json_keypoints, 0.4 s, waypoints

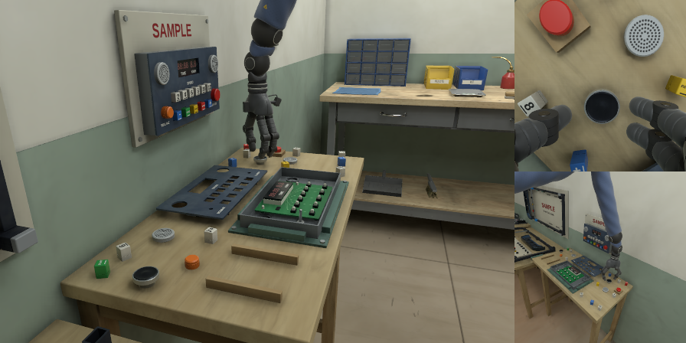R 36 -987 51, 1 1 -100, 43 90 2, 60, tips 0 -42 176, 15 40 178, -15 40 178. Base. Camera 1023 -329 404, -78 -53 -34, -55 83 -2
{"arm": {"points": [34.6, -988.5, 171.3, 18.3, -1022.7, 50.7, 52.8, -950.9, 52.0], "thumb": [0.0, -42.0, 176.4], "index": [15.2, 40.1, 177.7], "middle": [-15.2, 40.3, 178.0]}, "base": [0.0, 0.0, 0.000]}

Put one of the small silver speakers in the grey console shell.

{"arm": {"points": [32.2, -986.1, 149.0, 15.8, -1020.4, 28.4, 50.5, -948.4, 29.7], "thumb": [0.0, -42.2, 176.4], "index": [15.2, 40.4, 177.7], "middle": [-15.2, 40.1, 177.9]}, "base": [0.0, 0.0, 0.001]}
